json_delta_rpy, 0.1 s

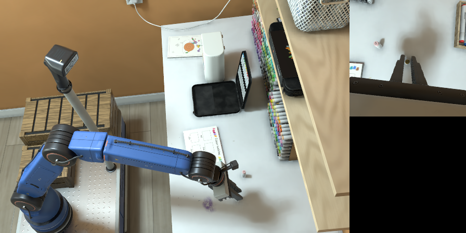R 470 842 50, 0 46 -89, 100 1 0, 19. Camera 1151 712 1544, -58 -5 -81, 6 99 -10

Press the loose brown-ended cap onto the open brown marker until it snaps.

{"arm": {"grip": 0.05}}
